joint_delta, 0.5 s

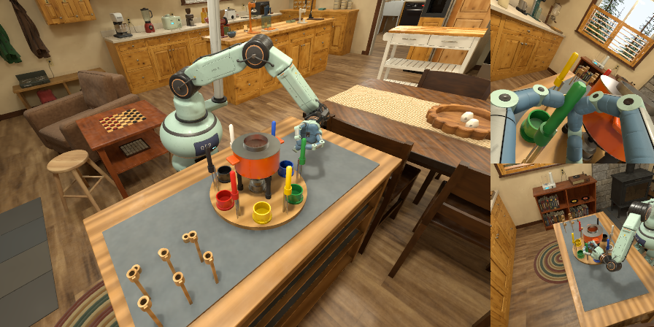R joints -30 57 78 -86 97 -129, 587 74 200, 38 -92 -1, -92 -38 2, 10, tips 0 -19 132, 5 8 131, -7 8 130. Torso joints 284. Base. Camera 973 -476 639, -62 49 -61, 65 75 -6

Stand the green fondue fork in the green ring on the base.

R465507480523526488547t500481506i528513508m476511509 B500500500
